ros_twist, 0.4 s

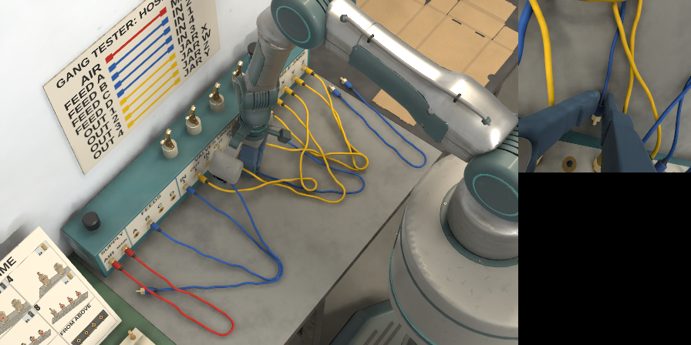R 561 33 12, -5 21 -98, -23 95 22, 10. Camera -46 659 1502, 34 -37 -87, -77 -64 -3

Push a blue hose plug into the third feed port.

twist: {linear: {x: -0.021, y: -0.015, z: 0.090}, angular: {x: 0.00, y: 0.00, z: 0.00}}
gripper: {position: 0.000}
